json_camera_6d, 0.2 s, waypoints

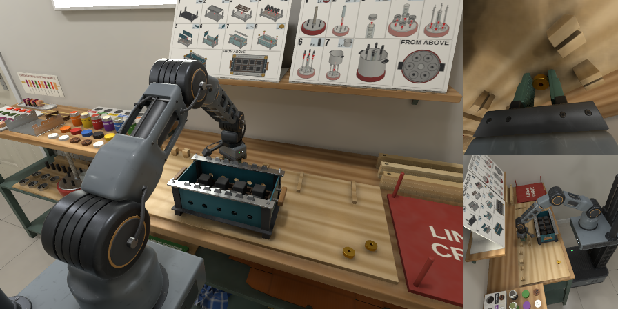R 5 47 947, 3 85 52, -64 -39 67, 27. Base. Camera 560, -3 -85 -52
{"arm": {"position": [0.005, 0.047, 0.947], "rotation": [-0.772, 0.349, -0.531, -0.635, -0.387, 0.669], "gripper": 0.027}, "base": [0.000, 0.000, 0.000]}

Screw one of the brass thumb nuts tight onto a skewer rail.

{"arm": {"position": [-0.001, 0.014, 0.923], "rotation": [-0.772, 0.349, -0.531, -0.635, -0.387, 0.668], "gripper": 0.016}, "base": [0.000, 0.000, 0.001]}
